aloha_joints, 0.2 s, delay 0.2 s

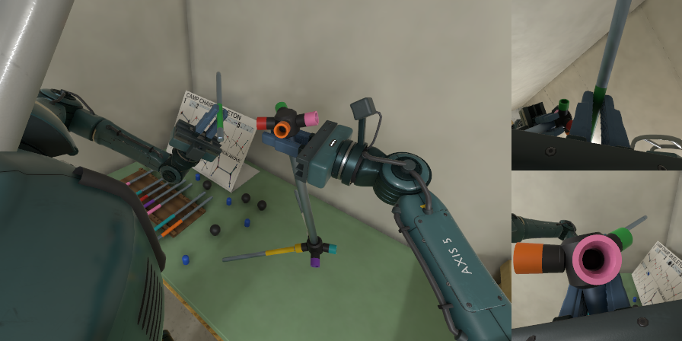R joints 68 33 -61 102 -39 46 -71, 411 59 466, -22 97 -5, 96 22 19, 18. L joints 52 69 -87 119 64 77 -113, 398 206 451, 36 -43 83, -75 40 53, 11. Torso joints 441. Base. Camera 121 -186 677, 57 55 -61, 74 -67 8
[0.904, 1.212, -1.521, 2.080, 1.109, 1.350, -1.978, 0.10, 1.187, 0.584, -1.072, 1.778, -0.675, 0.803, -1.245, 0.17, 0.441, 0.000, 0.000, 0.000]

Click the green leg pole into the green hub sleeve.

[0.888, 1.141, -1.489, 2.110, 1.121, 1.411, -2.056, 0.00, 1.190, 0.584, -1.074, 1.779, -0.677, 0.803, -1.244, 0.00, 0.441, 0.000, 0.000, 0.000]
